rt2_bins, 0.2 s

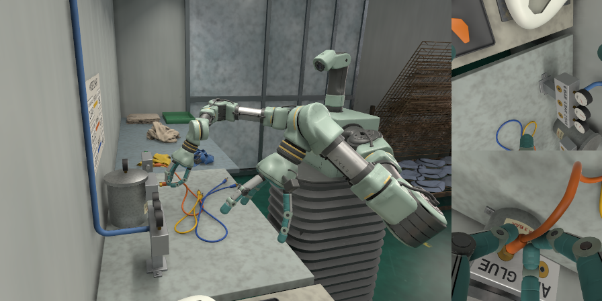R 604 -174 125, 48 0 -88, -5 100 -2, 13, tips 0 -19 147, 8 10 144, -6 9 143. L 489 397 271, 50 -4 -87, 82 34 46, 142, tips 0 82 147, 71 -41 147, -71 -41 147. Base. Camera 729 982 608, -28 -92 -29, -96 28 3

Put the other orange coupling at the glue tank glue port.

0 118 128 128 131 108 123 214 128 126 128 133 129 129 123 129 130 128 128 128 128 128 128 0 128 128 128 128 128 128 128 128 128 128 128 128
